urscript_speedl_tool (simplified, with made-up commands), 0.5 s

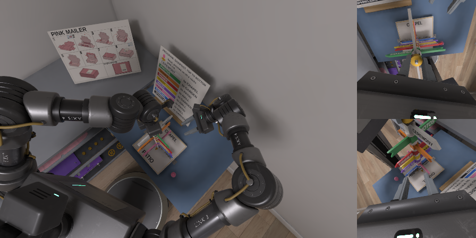R 46 714 251, -69 71 -17, -24 0 97, 39. L -90 656 226, 0 100 0, 40 0 -92, 28. Base. Camera 961, 2 92 38, 100 -2 0

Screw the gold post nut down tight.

right: speedl(in_tool([0.000, 0.000, 0.000, 0.00, 0.00, 0.00]), a=5)
right: rq_move(165)
left: speedl(in_tool([0.000, 0.000, 0.000, 0.01, 0.00, 1.95]), a=5)
left: rq_move(252)
set_base([0.000, 0.000, 0.000])
